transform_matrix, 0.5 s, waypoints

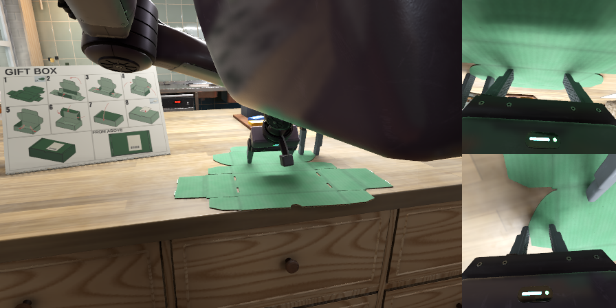R 619 -292 15, 3 8 -100, 23 97 8, 35. L 593 -149 18, 67 -16 -73, 24 97 0, 90. Base. Camera -106 181 268, 91 -29 -30, -31 -95 -2
right matrix: -0.973 0.230 0.027 0.619 0.231 0.970 0.079 -0.292 -0.008 0.083 -0.997 0.015; gripper: 0.035
left matrix: -0.705 0.237 0.668 0.593 0.172 0.971 -0.163 -0.149 -0.688 0.000 -0.726 0.018; gripper: 0.090
base: 0.000 0.000 0.000

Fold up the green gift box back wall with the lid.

right matrix: -0.972 0.232 0.032 0.623 0.234 0.968 0.096 -0.280 -0.008 0.101 -0.995 0.035; gripper: 0.034
left matrix: -0.721 0.234 0.652 0.590 0.175 0.972 -0.156 -0.146 -0.670 0.001 -0.742 0.007
